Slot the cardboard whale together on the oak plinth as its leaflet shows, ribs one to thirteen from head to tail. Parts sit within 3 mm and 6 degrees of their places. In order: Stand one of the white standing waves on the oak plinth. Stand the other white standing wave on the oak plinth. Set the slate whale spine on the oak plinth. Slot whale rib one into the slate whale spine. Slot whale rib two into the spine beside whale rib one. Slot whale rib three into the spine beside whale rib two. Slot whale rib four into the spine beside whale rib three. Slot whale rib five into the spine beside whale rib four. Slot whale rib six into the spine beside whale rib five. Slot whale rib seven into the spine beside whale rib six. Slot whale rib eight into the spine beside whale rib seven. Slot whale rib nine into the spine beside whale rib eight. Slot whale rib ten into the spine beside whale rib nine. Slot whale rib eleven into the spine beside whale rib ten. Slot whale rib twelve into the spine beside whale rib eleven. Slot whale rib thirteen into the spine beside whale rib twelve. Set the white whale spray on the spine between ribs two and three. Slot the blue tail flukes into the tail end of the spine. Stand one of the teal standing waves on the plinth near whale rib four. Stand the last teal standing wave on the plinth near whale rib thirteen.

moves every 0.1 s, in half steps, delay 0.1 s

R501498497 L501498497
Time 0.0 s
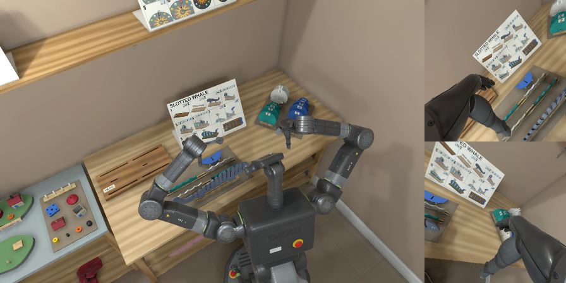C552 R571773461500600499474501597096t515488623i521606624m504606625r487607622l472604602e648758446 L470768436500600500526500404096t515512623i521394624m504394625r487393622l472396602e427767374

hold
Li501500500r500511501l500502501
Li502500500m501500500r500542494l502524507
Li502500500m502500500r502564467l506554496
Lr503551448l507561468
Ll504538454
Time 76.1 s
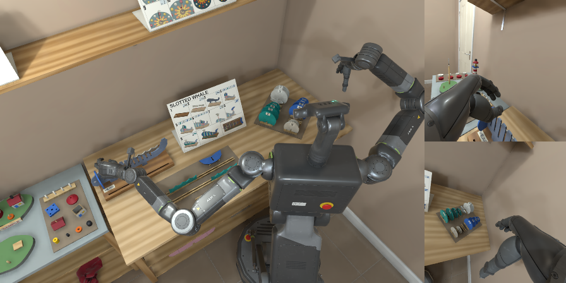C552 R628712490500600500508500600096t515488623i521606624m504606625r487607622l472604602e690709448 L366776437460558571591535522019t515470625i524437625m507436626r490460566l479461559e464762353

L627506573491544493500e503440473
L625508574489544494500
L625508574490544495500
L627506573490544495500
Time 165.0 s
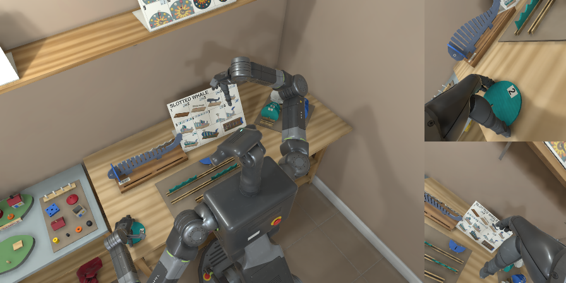C552 R500712471500600500447500585096t515488623i521606624m504606625r487607622l472604602e573708474 L389838373497600502505502400096t515513623i521392623m504392624r487398622l472398604e429779282

L522502472500534500500
L522502472500534500500
L522502472499534498500
L520502475499534498500
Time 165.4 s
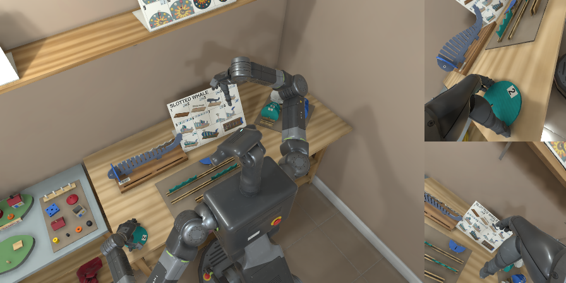C552 R500712471500600500447500585096t515488623i521606624m504606625r487607622l472604602e573708474 L392838368497600503483502401096t514513623i521392623m504392624r487398622l472398604e429776280

L520502475499534498500
L520502475500534500500
L520502475500532500500
L520502475500532500500
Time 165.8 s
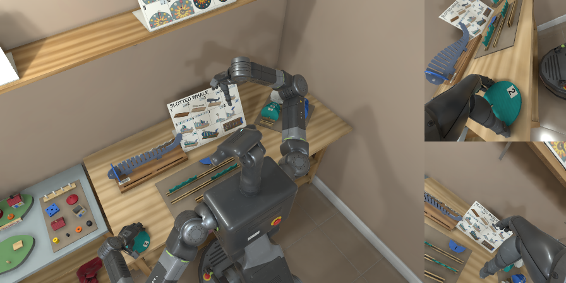C552 R500712471500600500447500585096t515488623i521606624m504606625r487607622l472604602e573708474 L396838363497600503461502408096t514513623i521392623m504392624r487398622l472398604e429774279

L520502475499530498500
L519502478499530498500
L517502478499528498500
L517502478498528501500
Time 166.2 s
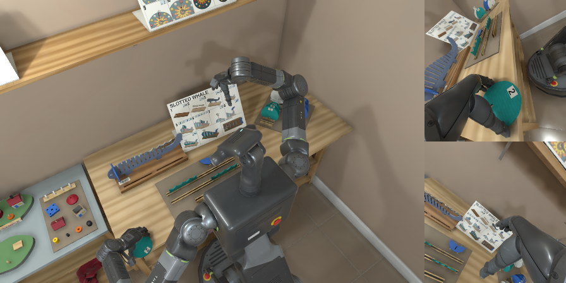C552 R500712471500600500447500585096t515488623i521606624m504606625r487607622l472604602e573708474 L400838358498600504443502418096t514513623i521392623m504392624r487398622l472398604e428773279

L518502480500524500500
L512502487500516500500
Lt503498501
L502502499
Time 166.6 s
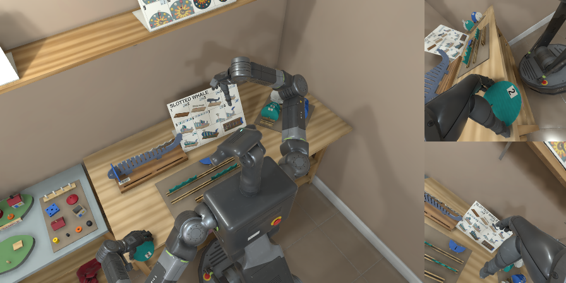C552 R500712471500600500447500585096t515488623i521606624m504606625r487607622l472604602e573708474 L402838355498600504433502426096t513513623i521392623m504392624r487398622l472398604e428772278

hold
hold
L500500500t501499500i500501500
L501498502t499500500i500499500m500499500
Lt500501499m500499499r500499500l500499500
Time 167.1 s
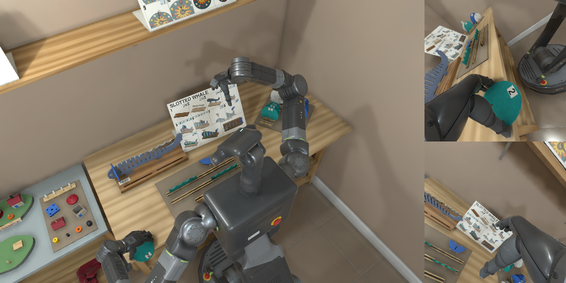C552 R500712471500600500447500585096t515488623i521606624m504606625r487607622l472604602e573708474 L402838355498600504433502426096t514513623i521392623m504392624r487398622l472398604e428772278

Lt500502499i500498499m500498499r500498500l500498499
Lt500503498i500498498m500497498r500497500
L501496502t500503498i500497498m500496498r500496500l500497498
L501492502t500507496i500493496m500493496r500489495l500491493
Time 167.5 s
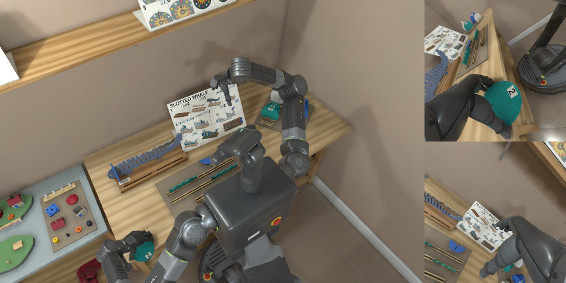C552 R500712471500600500447500585096t515488623i521606624m504606625r487607622l472604602e573708474 L402838355499600504433502426096t514516621i521390622m504390622r487395622l472397603e428772278

L501486502t501506497
L501476502r500491495
L502468499i500499499m500499500l499494496
L503458501r500498499l499494496
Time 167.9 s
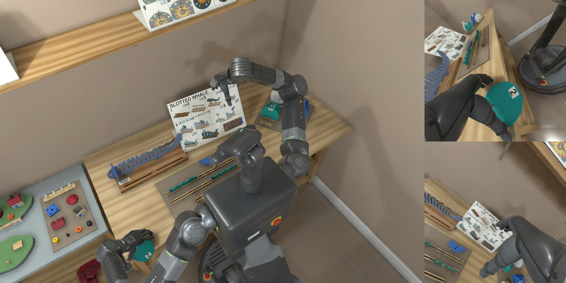C552 R499712471500600500447500585096t515488623i521606624m504606625r487607622l472604602e573708474 L402835355498600504433502426096t515522619i521384618m504383619r487384616l472391599e428771278

L503454501l500496497
L501458502l500498498
L501468502
L501482502
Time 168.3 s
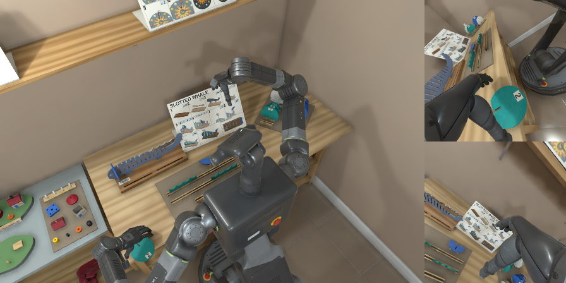C552 R500712471500600500447500585096t515488623i521606624m504606625r487607622l472604602e573708474 L402827355498600504433502426096t515523618i521384618m504383620r487383616l472387596e428769277

hold
L501498502
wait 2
Lt500499500i500501501
Lt500497501i501503502m501502501r500508502
Lt500494504i502507505m501505503r500541501l500519508
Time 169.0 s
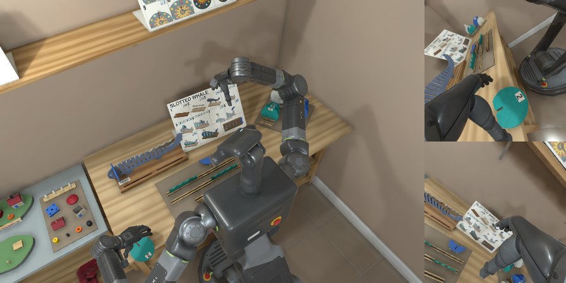C552 R500712471500600500447500585096t515488623i521606624m504606625r487607622l472604602e573708474 L402826355499600504433502426096t515522618i521384619m504383620r487383616l473389598e428769277

Lt500492505i502509505m502508505r501567480l504554504
Lt500491505m502508505r502564456l507570477
Lt500495502r503534452l505549456
Lr502510470l503519460
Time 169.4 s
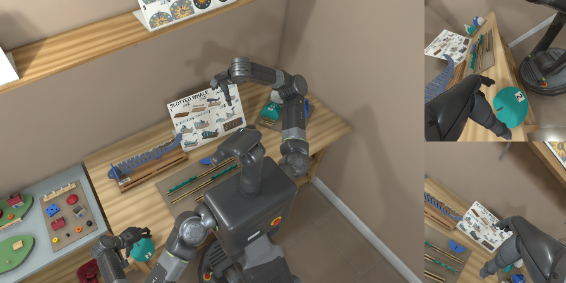C552 R500712471500600500447500585096t515488623i521606624m504606625r487607622l472604602e573708474 L402826355499600504433502426096t515514622i523395625m506392625r489456587l477454590e428769277

Lm500501500
Lr500500496
L501488502t500493502i501505501m500506500r500500498l501499498
L501468502t500488502i501510501m500511500e499490496
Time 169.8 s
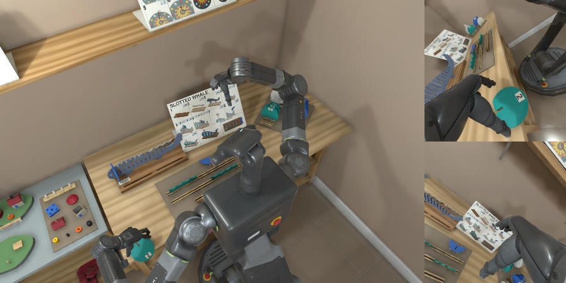C552 R500712471500600500447500585096t515488623i521606624m504606625r487607622l472604602e573708474 L402826355499600504433502426096t515512623i523397625m506394625r490460567l479462561e428769277

L502454499497490503500t500489501i500509500m500512500e508488488
L505448496492474507500t500489500m500512500e528506485
L507460491485456510500t500491500i500506499m500512500e545522483
L508478488480444510500t500489500i500509500m500512500e547522484
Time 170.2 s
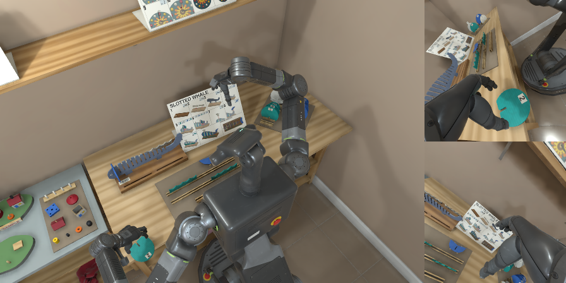C552 R499712471500600500447500585096t515488623i521606624m504606625r487607622l472604602e573708474 L402817354495600500441498419075t515498625i523408626m506409625r490460566l479461560e433770274

L508496486478438509500t500489500i500510500m500512500e546530491
L506504487475436507500t500490500i500510500m500512500e537530496
L505506490474436506500t500491500i500511500m500512500
L505506490475436503500t500491500i500512500m500512500
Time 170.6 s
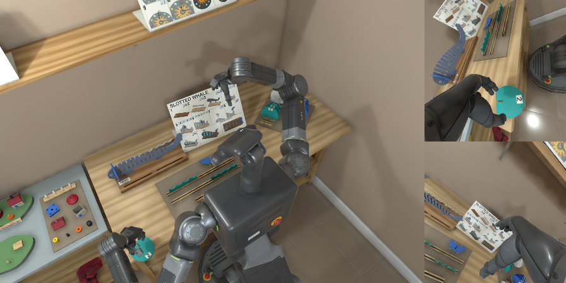C552 R500712471500600500447500585096t515488623i521606624m504606625r487607622l472604602e573708474 L403817350493598482480481404048t515485625i523420626m506424626r490460566l479461560e440774273

L504508488475434501500t500491500i500512500m500505500
L503510486475436497500t500491500i500507500m500504500
L501512487474436495500t500496500i500504500
L501512487476436492500t500499499i500502499
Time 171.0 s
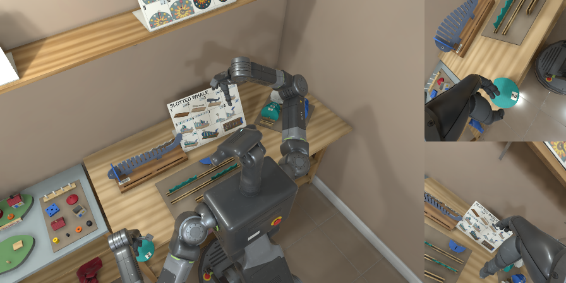C552 R500712471500600500447500585096t515488623i521606624m504606625r487607622l472604602e573708474 L404819347506594465521465409027t515475625i523433626m506432626r490460566l479461560e438774274

L501514487477434490500t500498500i500501500
L501514485478436487500t500498500
L500514483479436484500e474492510
L499514481481436484500e479494508
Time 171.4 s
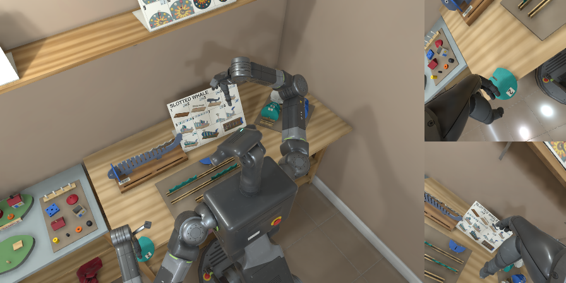C552 R500712471500600500447500585096t515488623i521606624m504606625r487607622l472604602e573708474 L405821343530586459554449433024t515473625i523434626m506434626r490460566l479461560e434775276

L499516481484436480500e490504508
L499516481486434480500e502516510
L501516480489436476500e501502502
L502516478491436476500e502492493
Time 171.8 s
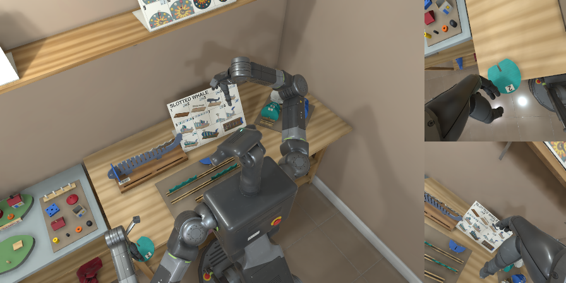C552 R500712471500600500447500585096t515488623i521606624m504606625r487607622l472604602e573708474 L406824340557576470568435467024t515473625i523434626m506434626r490460566l479461560e433776277

L501516476493436475500e512500491
L501516476495436476500e523512493
L504518477500436477500e531512490
L505518474501436476500
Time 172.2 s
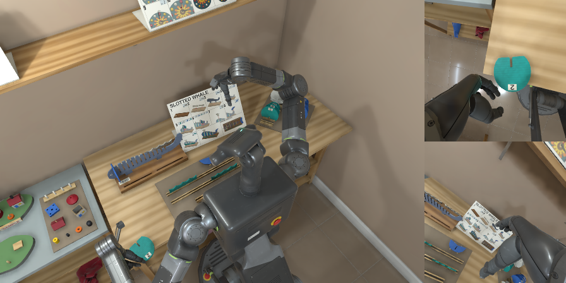C552 R500712471500600500447500585096t515488623i521606624m504606625r487607622l472604602e573708474 L407828336577564497564423499024t515473625i523434626m506434626r490460566l479461560e437777276

L505518474505436474500
L506516476508436476500
L507516478508436477500
L508518477511436479500
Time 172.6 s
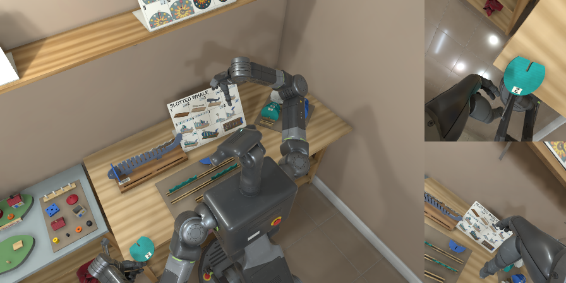C552 R500712471500600500447500585096t515488623i521606624m504606625r487607622l472604602e573708474 L408831332580549535545413520024t515473625i523434626m506434626r490460566l479461560e447782275

L511518479514436480500
L511518479517436483500
L513518482518438485500
L513518484520436486500
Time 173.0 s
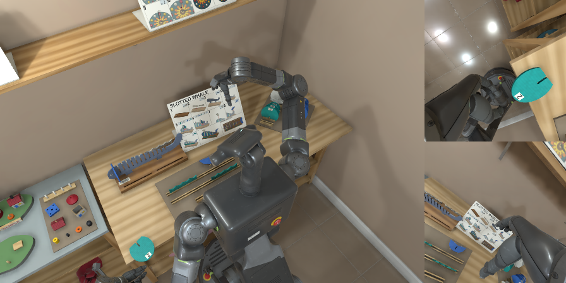C552 R500712471500600500447500585096t515488623i521606624m504606625r487607622l472604602e573708474 L409834329562534571522406526024t515473625i523434626m506434626r490460566l479461560e462788275

L512518487521436488500
L513518489522436491500
L514518492523436493500
L514518497525436497500
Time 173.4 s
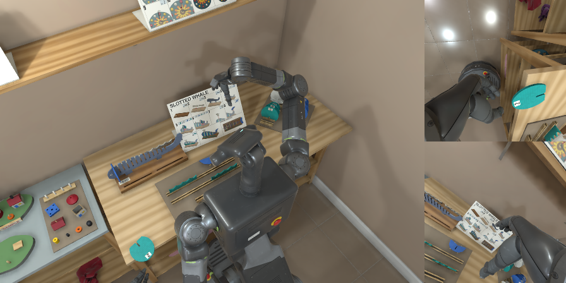C552 R500712471500600500447500585096t515488623i521606624m504606625r487607622l472604602e573708474 L410837327527518595505402517024t515473625i523434626m506434626r490460566l479461560e480794281

L511518511525440499500
L507516529522446500500
L501510540515460501500
L497504536
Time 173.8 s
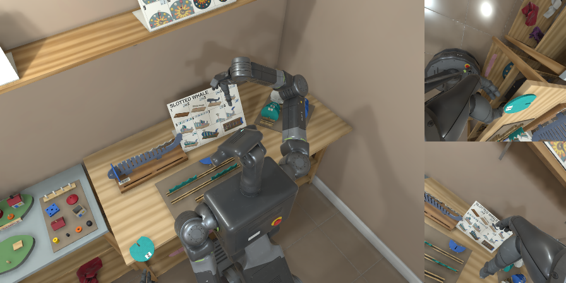C552 R500712471500600500447500585096t515488623i521606624m504606625r487607622l472604602e573708474 L411840330488502599500400502024t515473625i523434626m506434626r490460566l479461560e495800292

L495500526
L496500512500500500500
L500500504
hold
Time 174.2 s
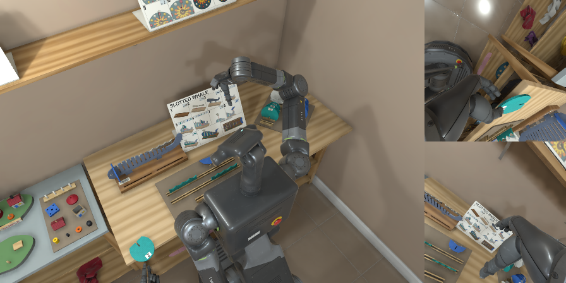C552 R500712471500600500447500585096t515488623i521606624m504606625r487607622l472604602e573708474 L410841334483500598500400500024t515473625i523434626m506434626r490460566l479461560e496801294

hold
L496498512
L494498524
L493498531
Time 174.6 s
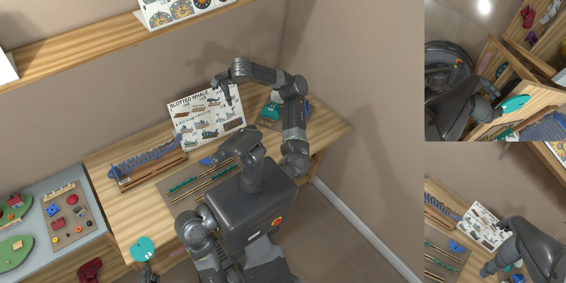C552 R500712471500600500447500585096t515488623i521606624m504606625r487607622l472604602e573708474 L409840336483500599500400500024t515473625i523434626m506434626r490460566l479461560e496801295

L493498531
L494498528
L496498523
L498500518
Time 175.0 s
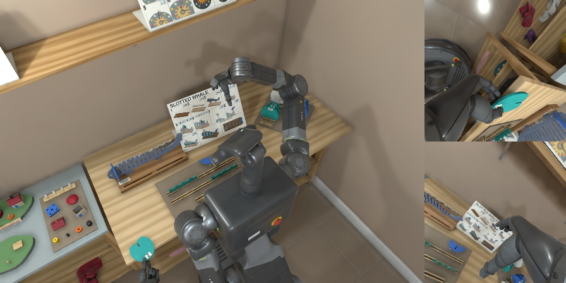C552 R500712471500600500447500585096t515488623i521606624m504606625r487607622l472604602e573708474 L408840341483500599501400500024t515473625i523434626m506434626r490460566l479461560e495802296

L499500513
hold
hold
hold
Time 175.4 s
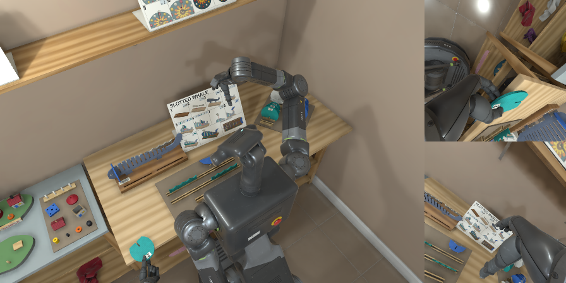C552 R500712471500600500447500585096t515488623i521606624m504606625r487607622l472604602e573708474 L408840342483500599500400500024t515473625i523434626m506434626r490460566l479461560e495803297

hold
hold
L498500501
L496500501
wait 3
Lt500494500i500507500m500506500
hold
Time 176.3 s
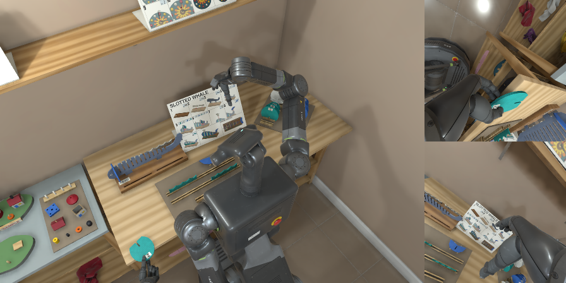C552 R500712471500600500447500585096t515488623i521606624m504606625r487607622l472604602e573708474 L408841342483500599500400500022t515472625i524435626m506435626r490460566l479461560e495803297

Li500507500m500506500
Lt500495500i500507500m500506500
Lt500495500i500507500m500506500
Lt500495499i500508499m500506499
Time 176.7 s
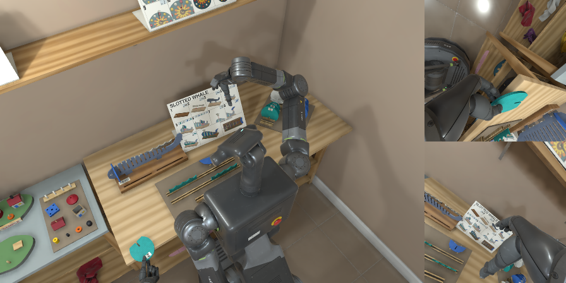C552 R500712471500600500447500585096t515488623i521606624m504606625r487607622l472604602e573708474 L408841342483500599500400500006t515465625i524444626m506443626r490460566l479461560e495803297

Lt500494500m500506500
Lt500496499m500502499
Lt501489496i498505498m500503498r500500498l500500498
Lt502483493i498508497m499505496r500500497
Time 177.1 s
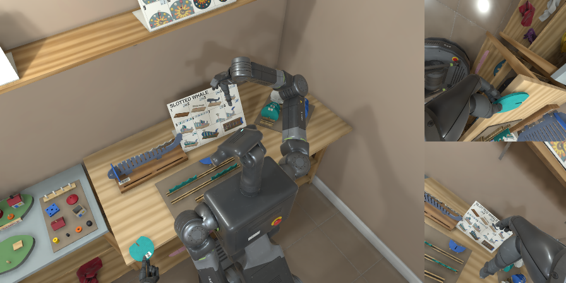C552 R500712471500600500447500585096t515488623i521606624m504606625r487607622l472604602e573708474 L408841342483500599500400500002t515464625i524447626m506446626r490460566l479461560e495803297

Lt502483493i498509496m499507496r500500497l500500497
Li498510496r500500497
Lr500500497l501500497
Lr500500497
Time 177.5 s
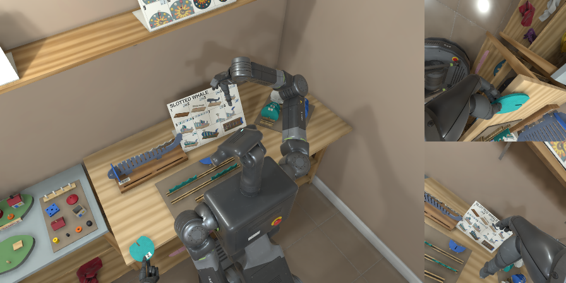C552 R500712471500600500447500585096t515488623i521606624m504606625r487607622l472604602e573708474 L408841342483500599500400500001t515463624i525448626m506446625r490460562l479461557e495803297

Lr500500497l501499498
Lr500500497l500500498
hold
Lr500499498l500500498
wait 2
L501496502r499499499l500499499
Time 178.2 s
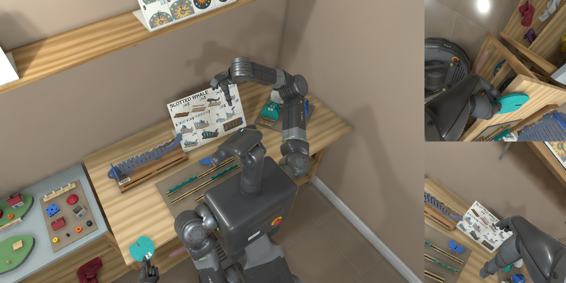C552 R500712471500600500447500585096t515488623i521606624m504606625r487607622l472604602e573708474 L408841342483500599500400500001t515463624i525448626m506446625r490459558l479460552e495803297

L501492502
L501484502
L498474501r500499499l500499499
L498466501
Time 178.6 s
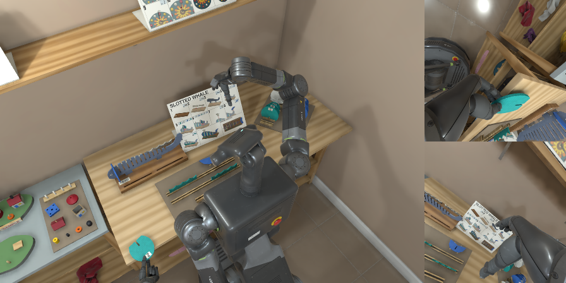C552 R500712471500600500447500585096t515488623i521606624m504606625r487607622l472604602e573708474 L408838342483500599500400500001t515463624i525448626m506446625r490458557l478459551e495802296

L498458501
L501464502
L501480502
hold
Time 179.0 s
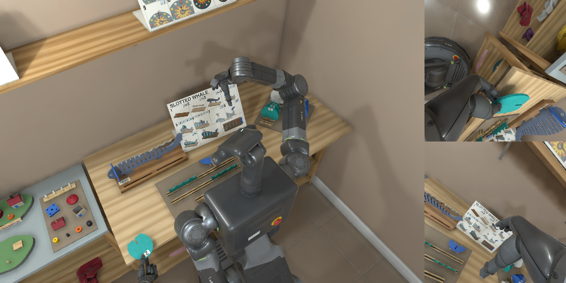C552 R500712471500600500447500585096t515488623i521606624m504606625r487607622l472604602e573708474 L408832342483500599500400500001t515463624i525448626m506446625r490458556l478458551e496801294

L499498503500502500500
Li496510496r500499500
hold
L499498503
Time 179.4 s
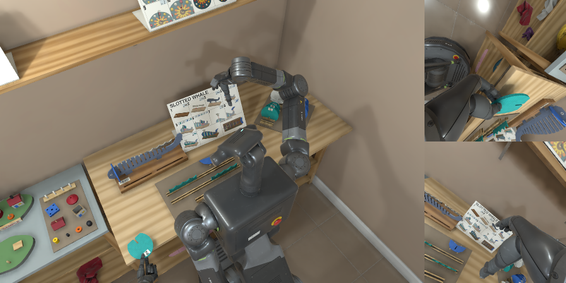C552 R500712471500600500447500585096t515488623i521606624m504606625r487607622l472604602e573708474 L408832343484500599500400500001t515462624i524447626m506446625r490457556l478458551e495801294

L494494507497508499500
L489486515492520497500
L481474529487538494500
L475464540483552494500
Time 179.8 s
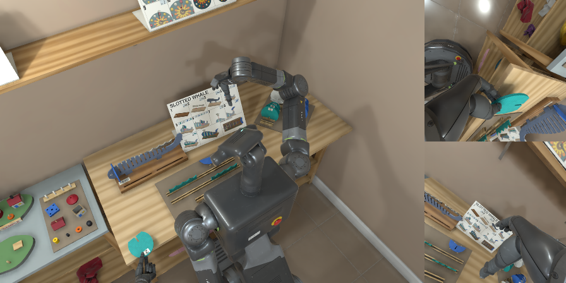C552 R500712471500600500447500585096t515488623i521606624m504606625r487607622l472604602e573708474 L407829345496505600499400505001t515462624i523447626m506446625r490457556l478458551e487800290

L469458548479564495500
L467456553478568498500
L467454558477570500500e322456483
L469454559477570500500e317432491
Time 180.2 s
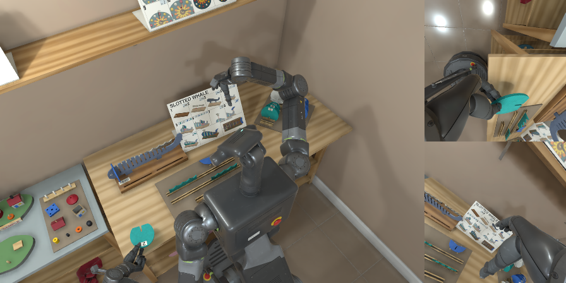C552 R500712471500600500447500585096t515488623i521606624m504606625r487607622l472604602e573708474 L403822355540518590502402519001t515462624i523447626m506446625r490457556l478458551e456795283

L470454561475570503500e314406501
L472454560477570507500e320390522
L472452562478570510500e334390549
L474454561479568512500e356398572
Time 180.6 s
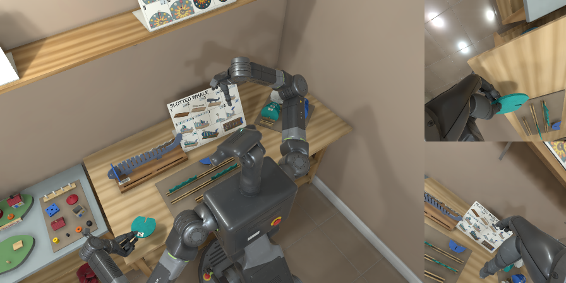C552 R499712471500600500447500585096t515488623i521606624m504606625r487607622l472604602e573708474 L399815364572530562515405529001t515462624i523447626m506446625r490457556l478458551e428781284

L478460554483558511500
L482466543487548511500
L488472535489542511500e447466563
L488472535489542511500
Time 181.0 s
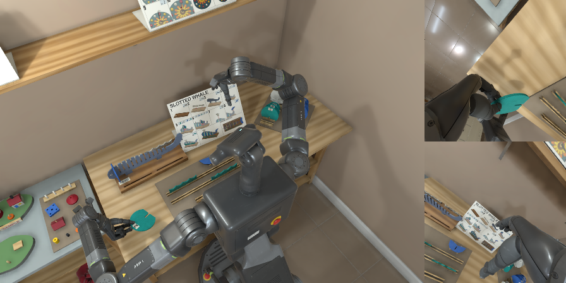C552 R499712472500600500447500585096t515488623i521606624m504606625r487607622l472604602e573708475 L395808373587543524535411530001t515462624i523447626m506446625r490457556l478458551e403763301

L489470538492544512500
L489468545492544514500e471506580
L490466547492546514500e465472576
L489466545493546516500e463448570
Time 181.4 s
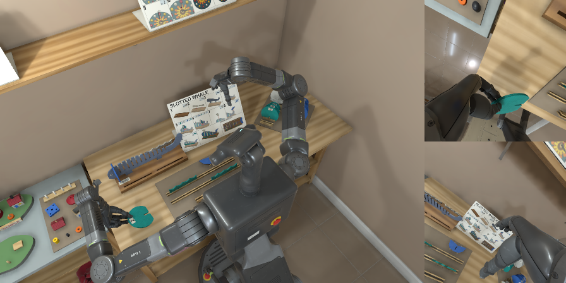C552 R499712471500600500447500585096t515488623i521606624m504606625r487607622l472604602e573708474 L392802380586550494550416522001t515462624i523447626m506446625r490457556l478458551e397763317

L491466544495548515500e468442566
L490464547496554519500e473440568
L490458553495562521500e477438575
L487454556497568525500e483440577
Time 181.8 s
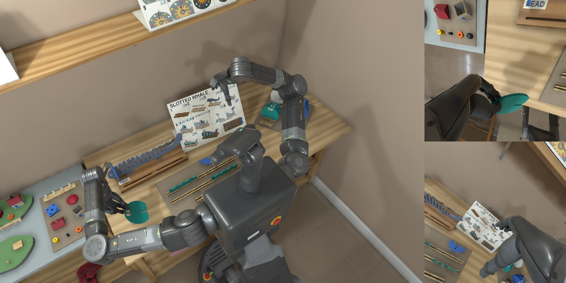C552 R499712471500600500447500585096t515488623i521606624m504606625r487607622l472604602e573708474 L389796388571559462565424503001t515462624i523447626m506446625r490457556l478458551e391751331

L490454557499568524500e489450573
L492454557501568525500e494450558
L493454554505570524500e497446548
L492454552507570523500e500440532
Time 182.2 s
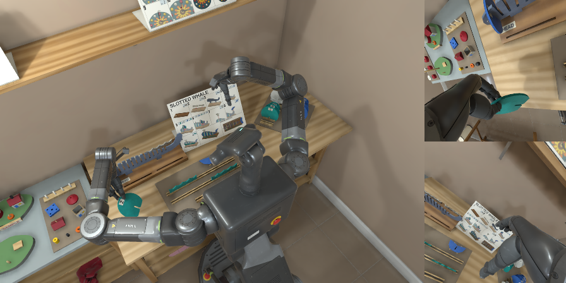C552 R499712472500600500447500585096t515488623i521606624m504606625r487607622l472604602e573708474 L385788398536568436570435471001t515462624i523447626m506446625r490457556l478458551e389741343

L492454550509570522500e501448525
L491456549512570521500e501466515
L491458549514570520500e501478502
L490456547515568518500
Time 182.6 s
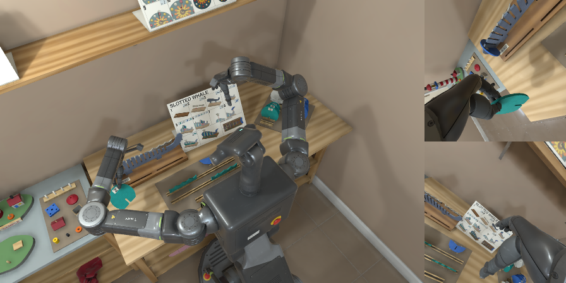C552 R499712472500600500447500585096t515488623i521606624m504606625r487607622l472604602e573709474 L381780408493575434556448435001t515462624i523447626m506446625r490457556l478458551e390733346

L489456545517570517500
L491460542520570514500
L488462541522570513500
L486462542521570511500
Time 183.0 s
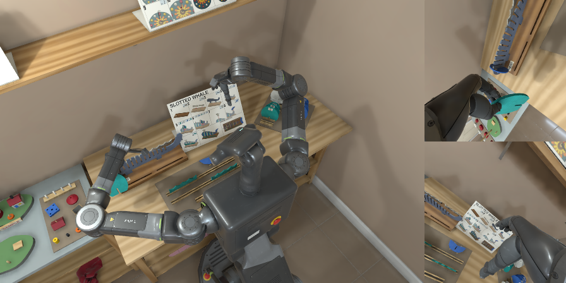C552 R499712472500600500447500585096t515488623i521606624m504606625r487607622l472604602e573708474 L377772418458580456522462410001t515462624i523447626m506446625r490457556l478458551e389731341

L485464540523568508500
L483466541523570504500
L483470539524570501500
L481474539523570500500
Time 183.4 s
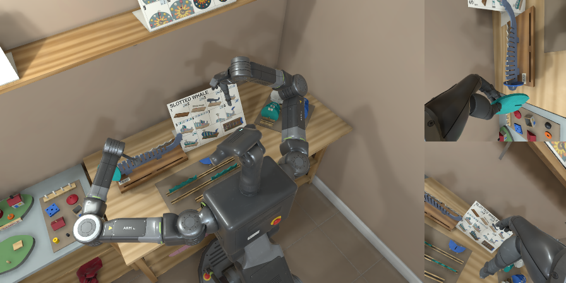C552 R499712472500600500447500585096t515488623i521606624m504606625r487607622l472604602e573708474 L373766428442581493479477405001t515462624i523447626m506446625r490457556l478458551e389733334

L480478538525570497500
L477482541523570493500
L475490540522568491500
L475508542522568490500
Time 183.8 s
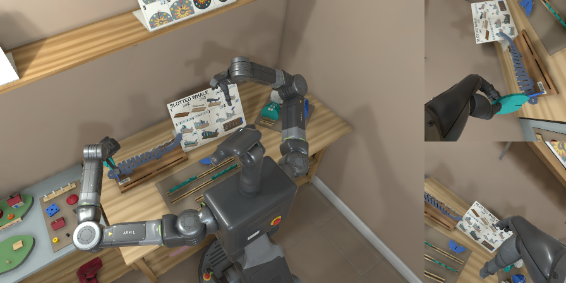C552 R499712471500600500447500585096t515488623i521606624m504606625r487607622l472604602e573708474 L369763437451582531437491423001t515462624i523447626m506446625r490457556l478458551e389736332

L475532542522568490500
L482554532516552492500
L492568518509528496500
L500558504504510500500
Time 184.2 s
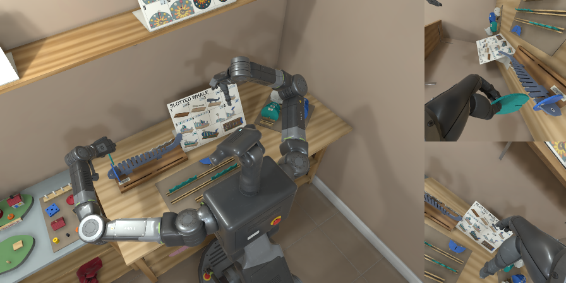C552 R499712472500600500447500585096t515488623i521606624m504606625r487607622l472604602e573708474 L366772445471579553414503449001t515462624i523447626m506446625r490457556l478458551e389743340

L504540499e501512497
L506518498
hold
hold
